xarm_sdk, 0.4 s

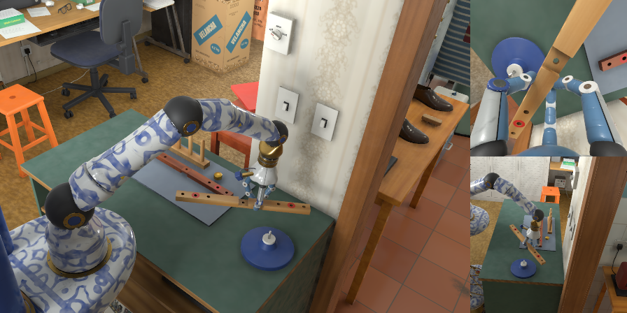R 558 -212 138, -12 5 -99, 82 57 -7, 23, tips 0 -30 147, 11 10 143, -9 10 142. Base. Camera -348 -728 1114, 65 44 -61, 61 -79 8
arm.set_servo_cartesian([558.0, -212.2, 138.1, -176.1, -6.1, 124.7])
arm.set_gripper_position(136)
arm.move_thumb(0.0, -29.6, 146.6)
arm.move_index(10.7, 10.0, 142.6)
arm.move_middle(-9.2, 10.3, 142.2)
base.move(0.0, 0.0, 0.0)

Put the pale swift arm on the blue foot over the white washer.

arm.set_servo_cartesian([565.8, -279.1, 128.0, -175.9, -5.8, 133.4])
arm.set_gripper_position(48)
arm.move_thumb(0.0, -1.2, 133.0)
arm.move_index(10.8, -8.1, 136.9)
arm.move_middle(-12.0, -8.6, 138.1)
